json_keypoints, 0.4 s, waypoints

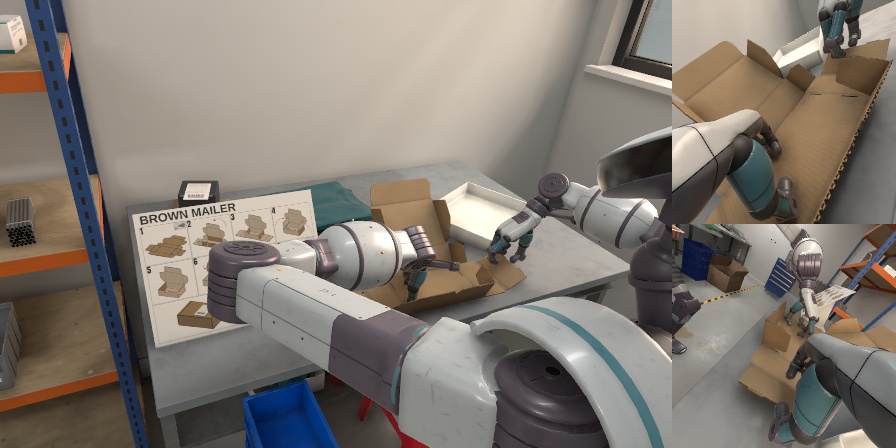R 723 -376 34, 0 12 -99, 1 99 12, 26, tips 24 26 134, 25 89 135, 9 54 93. L 718 -73 2, 1 -2 -100, -86 51 -2, 24, tips 24 -27 133, 25 -89 135, 9 -54 92. Base. Camera -126 542 800, 79 -35 -51, -38 -92 6
{"right": {"points": [722.2, -389.7, 153.5, 722.5, -398.4, 31.6, 723.1, -353.0, 37.0], "thumb": [24.1, 25.6, 133.7], "index": [25.0, 89.0, 135.0], "middle": [8.8, 54.5, 93.4]}, "left": {"points": [716.6, -70.6, 122.1, 699.2, -61.3, 1.6, 737.2, -83.9, 2.5], "thumb": [24.2, -27.1, 133.5], "index": [24.8, -89.3, 135.1], "middle": [8.9, -54.2, 92.4]}, "base": [0.0, 0.0, 0.000]}

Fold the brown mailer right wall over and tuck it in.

{"right": {"points": [725.8, -361.8, 172.9, 725.7, -368.1, 51.5, 726.1, -328.6, 55.9], "thumb": [23.1, 31.7, 131.5], "index": [24.9, 87.6, 134.8], "middle": [8.8, 54.5, 92.8]}, "left": {"points": [717.4, -72.6, 104.4, 696.0, -59.9, -15.4, 737.2, -84.6, -15.8], "thumb": [25.9, -27.1, 134.3], "index": [23.8, -96.9, 140.5], "middle": [8.9, -54.2, 92.5]}, "base": [-0.1, 0.2, 0.000]}
